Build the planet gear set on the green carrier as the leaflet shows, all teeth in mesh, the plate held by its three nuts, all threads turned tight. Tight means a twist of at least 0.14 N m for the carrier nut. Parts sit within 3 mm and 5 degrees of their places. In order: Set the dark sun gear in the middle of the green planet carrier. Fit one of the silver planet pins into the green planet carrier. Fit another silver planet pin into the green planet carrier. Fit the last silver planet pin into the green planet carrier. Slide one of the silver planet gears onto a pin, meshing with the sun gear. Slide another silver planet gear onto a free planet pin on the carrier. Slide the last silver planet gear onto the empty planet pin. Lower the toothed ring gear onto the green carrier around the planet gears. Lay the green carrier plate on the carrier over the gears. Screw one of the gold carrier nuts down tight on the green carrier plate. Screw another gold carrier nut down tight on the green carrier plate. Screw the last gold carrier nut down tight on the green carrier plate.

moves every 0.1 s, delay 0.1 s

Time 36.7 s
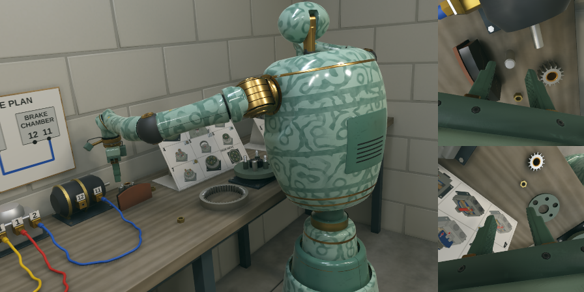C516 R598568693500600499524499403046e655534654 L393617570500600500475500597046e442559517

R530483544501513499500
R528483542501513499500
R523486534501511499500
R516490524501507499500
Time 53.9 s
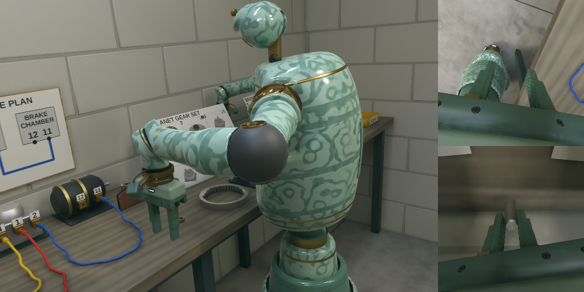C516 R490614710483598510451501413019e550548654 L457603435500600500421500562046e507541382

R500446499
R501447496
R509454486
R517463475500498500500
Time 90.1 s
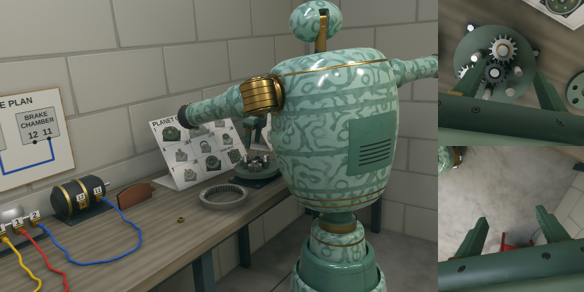C516 R681603673500600499517501599072e705541604 L523606609483598511555500583072e467563574

B502460536
B502456538
B502453540
B502452542
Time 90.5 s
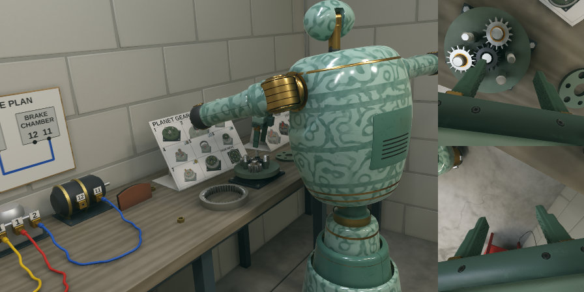C516 R680603692500600499506501600072e712541625 L531606610482598509546500589072e478563569

B503450544
L499500499 B503448546
B503447547
B503445549
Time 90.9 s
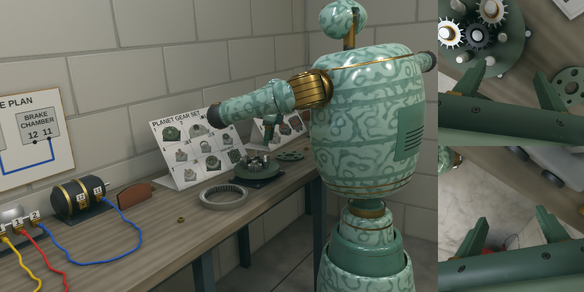C516 R677603714500600499492501600072e717541651 L540606613481598507533500594072e493563565

B503444549
B503444549
B503444549
B503443550
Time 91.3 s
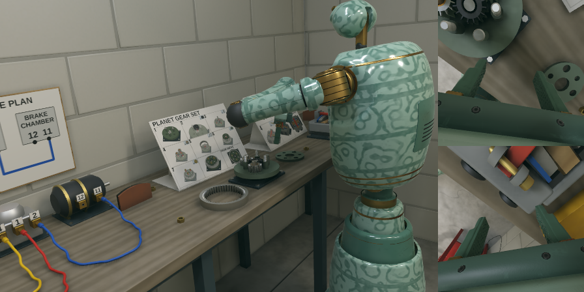C516 R671603737500600499477501597072e719541681 L550606617480598504519500598072e510563562

B503444549
B503444550
B503445548
B503446547
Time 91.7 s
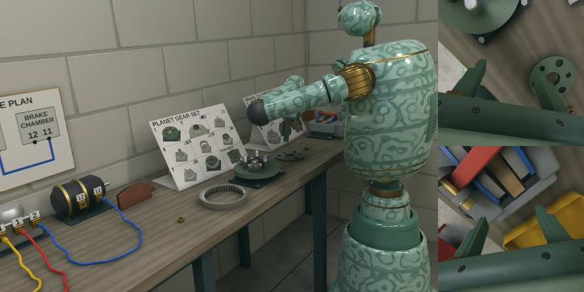C516 R660603759500600499463501593072e717541711 L559606622480598501504500600072e528563563

B503448545
B502450544
B502452542
B502454541
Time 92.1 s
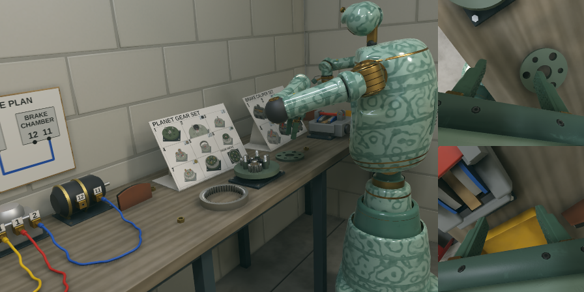C516 R648603778500600499451501587072e711541739 L566606629480598498490500600072e544563565

B502456539
B502459536
B502462533
B501466530
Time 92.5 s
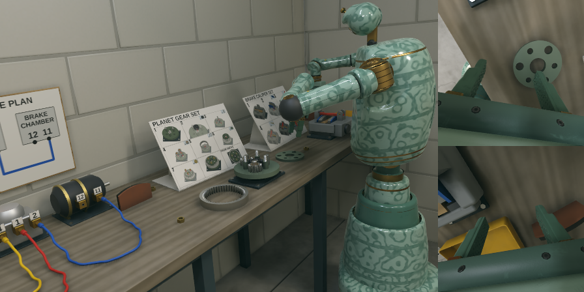C516 R636603793500600499441501581072e702541761 L572606635480598496479500598072e557563569

B501469527
B501472524
B501476521
B501480518
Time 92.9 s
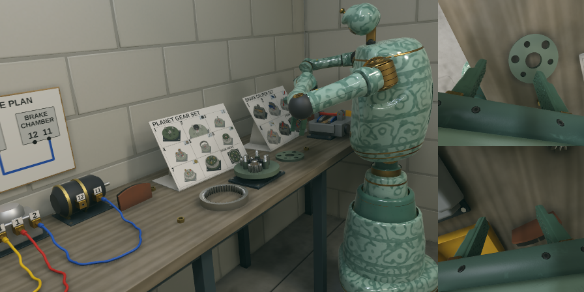C516 R627603802500600499435501576072e695541776 L575606640481598494471500596072e566563573

B500484515
B500488511
B500492507
hold
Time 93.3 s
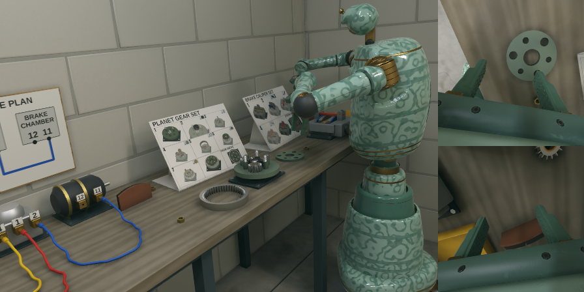C516 R622603806500600499432501573072e690541784 L577606642481598493467500595072e571563575

hold
hold
R493503506
R484508514500499500500
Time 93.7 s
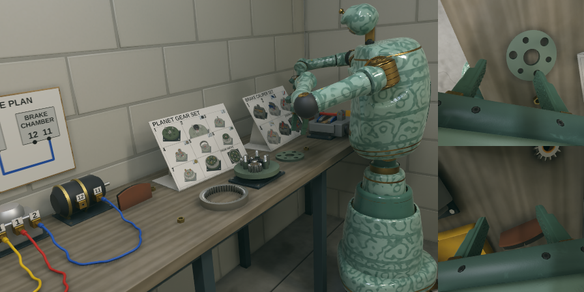C516 R621603806500600499432501573072e690541785 L577606642481598493467500594072e572563576

R474513518
R467515518501498500500
R462517510
R460518500501498500500
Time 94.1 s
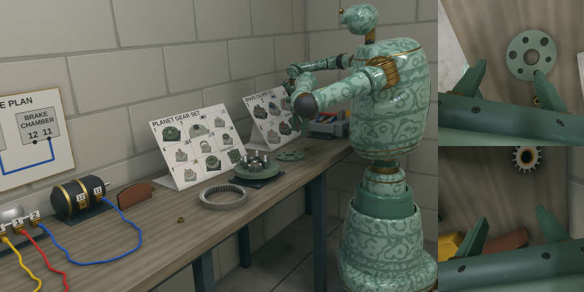C516 R609609814501600499430501572072e677545787 L577606642481598493467500594072e572563576

R464521492
R470525487501498501500
R482524490
R492519495
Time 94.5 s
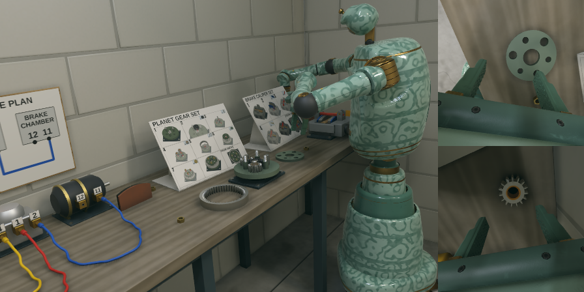C516 R594619811500600499428501570072e662551786 L577606642481598493467500594072e572563576

R498510499
R500503500
hold
hold
R497509498500502500500
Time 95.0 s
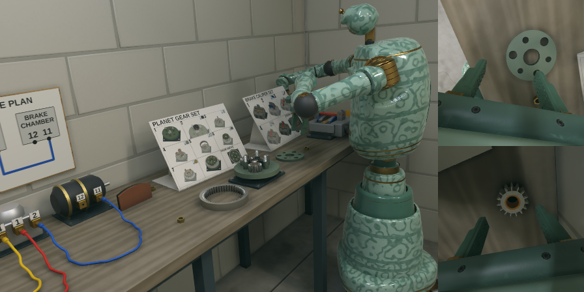C516 R593623810500600500429500570072e659553785 L577606642481598493467500594072e572563576

R494519496500504500500
R495522496500504500500
R498520498
R499517499
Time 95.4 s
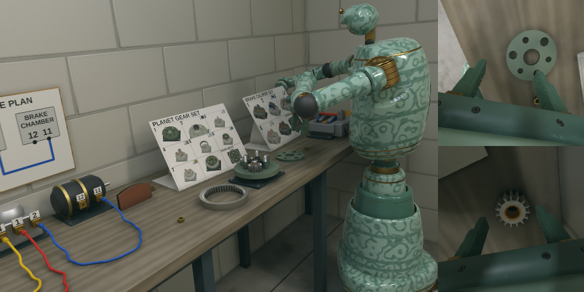C516 R591629809500600500432500573072e656556784 L577606642481598493467500594072e572563576

R500514500
hold
R501501500
R501499500
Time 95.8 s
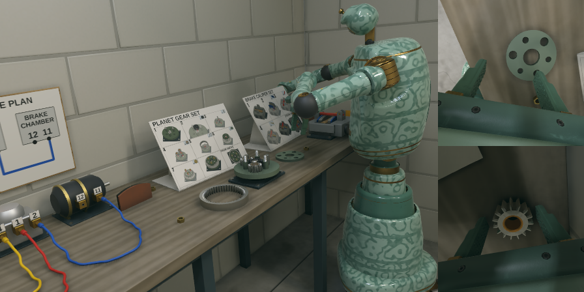C516 R591635809500600500432500573072e655558784 L577606642481598493467500594072e572563576

hold
R500500500500500500460
R500500500500500500460
R500499499500500500460
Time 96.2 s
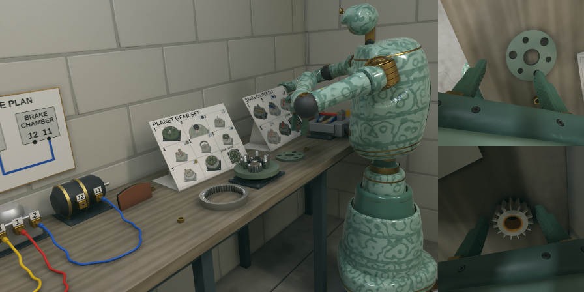C516 R591635809500600500432500573065e655558784 L577606642481598493467500594072e572563576

R500499499500500500490
R500498500500500500490
R500490500500500500490
R500480500
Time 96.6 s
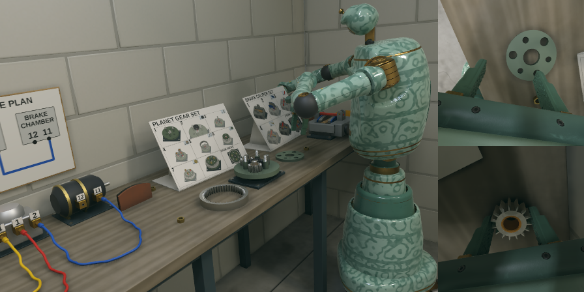C516 R591635809500600500432501573054e655559783 L577606642481598493467500594072e572563576

R500467500
R500457499
R500448500
R500444499500499500500
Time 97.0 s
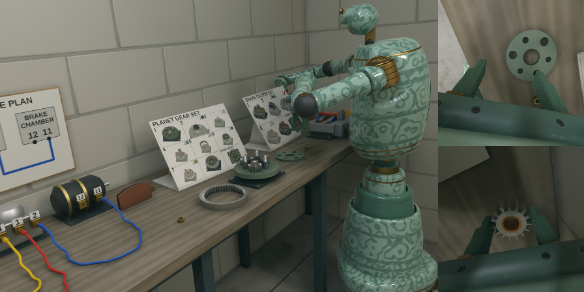C516 R591620809500600500432500573054e657553785 L577606642481598493467500594072e572563576

R502443497
R506446493
R517458481500499500500
R528473469
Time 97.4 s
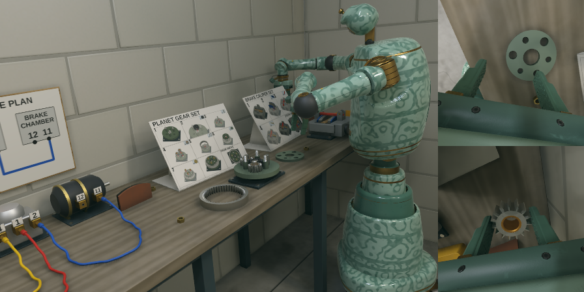C516 R593598807500600500431500572054e661546786 L577606642481598493467500594072e572563576

R535486462499499500500
R537494458499499500500
R534499455
R528500452499499499500
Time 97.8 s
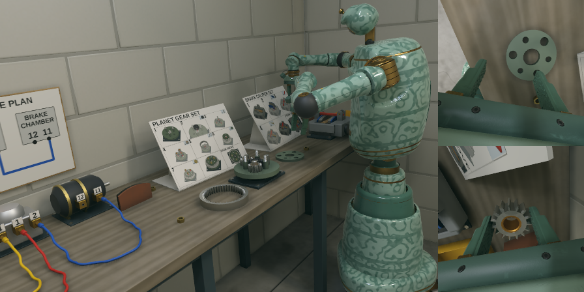C516 R607593790499600501430499571054e678543787 L577606642481598493467500594072e572563576

R515499447
R502499445499499500500
R488500445
R478500447499499500500
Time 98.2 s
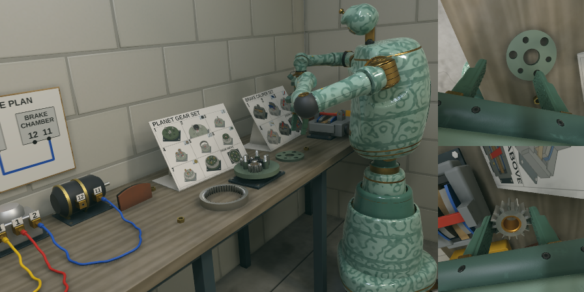C516 R612593768500600500429500570054e682542786 L577606642481598493467500594072e572563576

R473500449500498500500e451503500
R471499450
R471498449
R471500449499499500500
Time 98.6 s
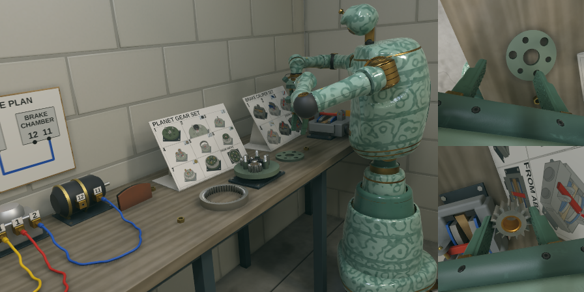C516 R600593747500600501428500569054e663544786 L577606642481598493467500594072e571563576

R471500450
R471500450499499501500
R472499449
R472500449
